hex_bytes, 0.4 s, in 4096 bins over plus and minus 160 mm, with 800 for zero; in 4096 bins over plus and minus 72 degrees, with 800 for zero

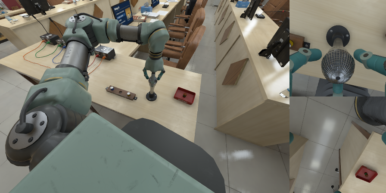R 480 210 51, 0 100 0, -86 0 52, 142, tips 0 -82 147, 71 41 147, -71 41 147. L 47 401 411, 0 100 0, 92 0 39, 58, tips 0 37 147, 32 -18 146, -32 -18 147. Base. Head 31 54. Camera 568, 0 81 59, 100 0 0

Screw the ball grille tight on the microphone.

8008008008008008000008008008008008008008008008008078018027FB8032AB97A800800800800800800800800800800800800800800
